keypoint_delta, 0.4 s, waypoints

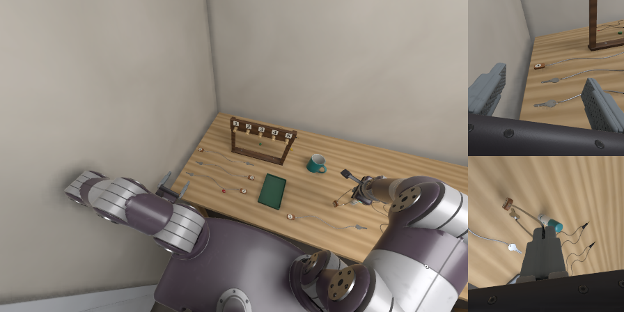R 521 617 280, 37 85 37, 51 -52 69, 2. L -283 711 388, 33 7 94, 87 37 -33, 94. Camera 1622, 0 80 60, 100 0 0

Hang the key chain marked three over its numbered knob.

R463463507511482529503483522 L500500500
